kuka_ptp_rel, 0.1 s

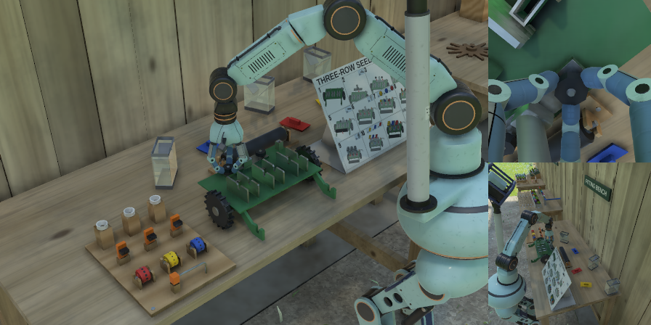R joints -48 39 82 -7 54 37, 371 432 92, -1 0 -100, 97 26 -1, 24, tips 0 -20 146, 20 9 146, -16 11 145. Torso joints 264. Base. Camera -803 1301 1054, 66 -52 -55, -64 -77 -4

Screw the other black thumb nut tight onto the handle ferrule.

GRIP(9.0)
SET_thumb({thumb_x 0.0, thumb_y -8.3, thumb_z 5.0})
SET_index({index_x 11.0, index_y 4.7, index_z 8.1})
SET_middle({middle_x -8.6, middle_y 6.2, middle_z 5.9})
